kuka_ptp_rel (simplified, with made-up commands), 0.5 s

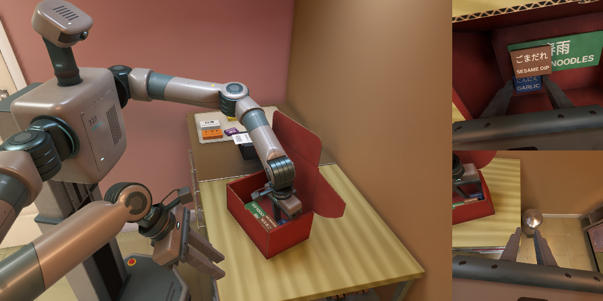R joints 90 78 -83 137 -114 69 -129, 551 -351 1151, 60 13 -79, 21 -98 0, 30. L joints 86 2 -104 66 -97 78 -76, 713 -26 950, 13 11 -98, -62 78 0, 71. Torso joints 810. Base. Camera 651 -756 1745, -15 81 -56, 99 17 -2

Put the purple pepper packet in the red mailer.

L: PTP_REL {A1 2.99, A2 0.78, A3 1.33, A4 2.72, A5 1.73, A6 2.54, A7 0.99}
